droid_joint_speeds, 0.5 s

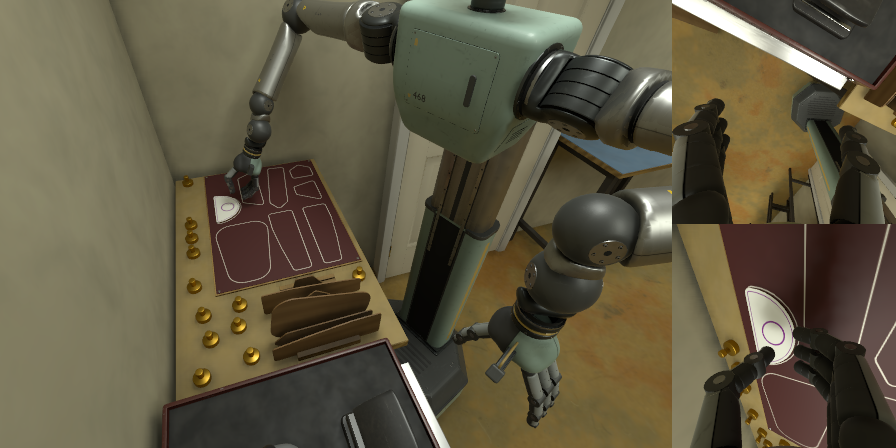R joints 72 92 -122 105 -17 -22 -68, 385 -560 919, 40 -14 -91, -85 31 -42, 21, tips 0 -20 144, 23 19 146, 0 19 146, -23 18 146. L joints 128 75 -136 128 -78 2 -131, 379 381 1116, -1 0 -100, 0 -100 0, 126, tips 0 76 145, 23 -74 147, 0 -74 147, -23 -74 147. Torso joints 921. Base. Camera 758 417 1676, -47 -57 -67, -78 63 2

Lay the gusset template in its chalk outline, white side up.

[0.05, 0.02, 0.07, 0.09, -0.18, -0.07, 0.13, 0.86, 0.000, 0.007, 0.000, 0.000, -0.006, 0.000, 0.000, -0.006, 0.000, 0.000, -0.007, 0.000, 0.00, 0.00, 0.00, 0.00, 0.00, 0.00, 0.00, 0.00, 0.000, 0.000, 0.000, 0.000, 0.000, 0.000, 0.000, 0.000, 0.000, 0.000, 0.000, 0.000, 0.000, 0.000, 0.000, 0.000]
